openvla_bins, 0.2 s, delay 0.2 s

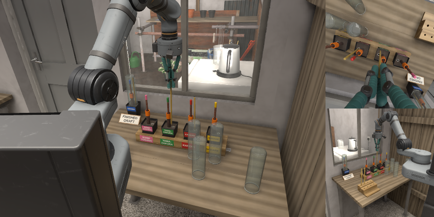R 36 -103 1007, 4 88 48, -76 34 -56, 6. Base. Camera 723, -5 -87 -48

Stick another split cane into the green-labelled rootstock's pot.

128 128 128 128 128 128 12 128 128 128
